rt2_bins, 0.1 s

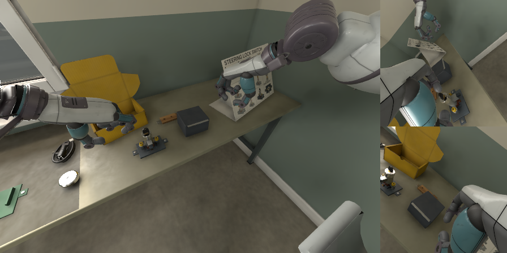R 541 -347 202, 1 1 -100, 97 25 1, 10, tips 24 36 133, 26 79 135, 9 54 92. L 580 42 181, 21 -7 -97, -7 99 -9, 27, tips 24 -25 133, 25 -92 135, 9 -54 93. Base. Camera 250 -37 483, 63 -32 -71, -46 -89 0

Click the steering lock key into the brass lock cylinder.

1 128 128 128 128 128 128 234 128 128 128 128 128 128 128 128 128 128 128 128 128 128 128 197 128 128 128 128 128 128 128 128 128 128 128 128
